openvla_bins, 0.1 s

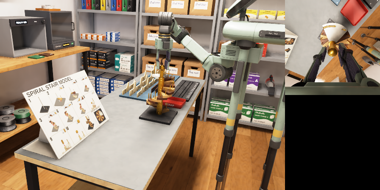R 108 -158 1351, -4 94 34, 97 -5 25, 36. Base. Camera 604, 4 -94 -34

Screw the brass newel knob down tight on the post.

128 128 128 129 108 121 77 128 128 128
